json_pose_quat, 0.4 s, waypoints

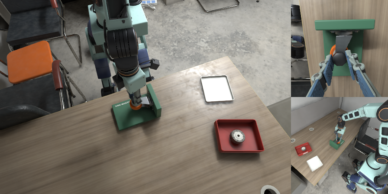R 477 13 100, 0 0 -100, 94 33 0, 30. Base. Camera 798 1 693, -47 8 -88, 25 97 -5
{"arm": {"position": [0.477, 0.013, 0.100], "rotation": [0.001, 0.579, 0.815, 0.001], "gripper": 0.030}, "base": [0.000, 0.000, 0.000]}

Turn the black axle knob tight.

{"arm": {"position": [0.477, 0.013, 0.098], "rotation": [0.001, 0.882, 0.471, 0.001], "gripper": 0.020}}
